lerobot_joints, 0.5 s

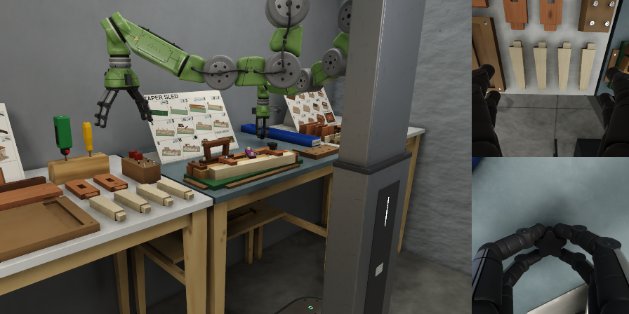R joints 10 25 28 38 145 110 -6, 607 -292 50, 0 0 -100, -77 64 0, 9, tips 19 -13 144, 18 12 144, -18 17 146, -18 -18 146. L joints 45 2 73 43 75 -164 119, 409 528 244, 0 0 -100, 0 -100 0, 126, tips 18 74 147, 18 -74 147, -18 -74 147, -18 74 147. Torso joints 836. Base. Camera -595 1023 436, 70 -66 -27, -69 -73 1
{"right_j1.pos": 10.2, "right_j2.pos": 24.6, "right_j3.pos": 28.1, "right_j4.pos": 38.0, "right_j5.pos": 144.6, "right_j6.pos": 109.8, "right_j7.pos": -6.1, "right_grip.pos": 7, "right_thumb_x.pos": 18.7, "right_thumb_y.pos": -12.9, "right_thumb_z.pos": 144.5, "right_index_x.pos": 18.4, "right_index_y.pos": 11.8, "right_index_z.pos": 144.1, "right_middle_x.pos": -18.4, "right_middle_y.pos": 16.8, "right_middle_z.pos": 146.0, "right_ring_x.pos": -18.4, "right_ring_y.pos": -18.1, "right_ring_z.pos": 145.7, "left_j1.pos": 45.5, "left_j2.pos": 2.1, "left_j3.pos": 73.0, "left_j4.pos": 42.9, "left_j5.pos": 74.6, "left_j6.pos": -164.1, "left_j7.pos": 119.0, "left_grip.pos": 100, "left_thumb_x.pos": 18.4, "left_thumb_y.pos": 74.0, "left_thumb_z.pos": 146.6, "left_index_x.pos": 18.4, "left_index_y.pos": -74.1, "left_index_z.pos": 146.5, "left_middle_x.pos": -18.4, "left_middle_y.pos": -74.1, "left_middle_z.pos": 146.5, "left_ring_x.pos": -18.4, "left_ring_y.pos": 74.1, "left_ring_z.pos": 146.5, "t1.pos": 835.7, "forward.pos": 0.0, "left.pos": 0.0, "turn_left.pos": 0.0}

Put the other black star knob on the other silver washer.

{"right_j1.pos": -0.4, "right_j2.pos": 2.5, "right_j3.pos": 48.5, "right_j4.pos": 49.3, "right_j5.pos": 136.4, "right_j6.pos": 124.9, "right_j7.pos": -34.8, "right_grip.pos": 0, "right_thumb_x.pos": 18.5, "right_thumb_y.pos": -8.9, "right_thumb_z.pos": 142.8, "right_index_x.pos": 18.4, "right_index_y.pos": 5.2, "right_index_z.pos": 141.7, "right_middle_x.pos": -18.4, "right_middle_y.pos": 3.5, "right_middle_z.pos": 141.2, "right_ring_x.pos": -18.4, "right_ring_y.pos": -5.3, "right_ring_z.pos": 140.8, "left_j1.pos": 45.4, "left_j2.pos": 2.2, "left_j3.pos": 72.9, "left_j4.pos": 42.9, "left_j5.pos": 74.5, "left_j6.pos": -164.1, "left_j7.pos": 119.0, "left_grip.pos": 100, "left_thumb_x.pos": 18.4, "left_thumb_y.pos": 74.0, "left_thumb_z.pos": 146.6, "left_index_x.pos": 18.4, "left_index_y.pos": -74.1, "left_index_z.pos": 146.5, "left_middle_x.pos": -18.4, "left_middle_y.pos": -74.1, "left_middle_z.pos": 146.5, "left_ring_x.pos": -18.4, "left_ring_y.pos": 74.1, "left_ring_z.pos": 146.5, "t1.pos": 835.7, "forward.pos": 0.1, "left.pos": 0.0, "turn_left.pos": 0.0}
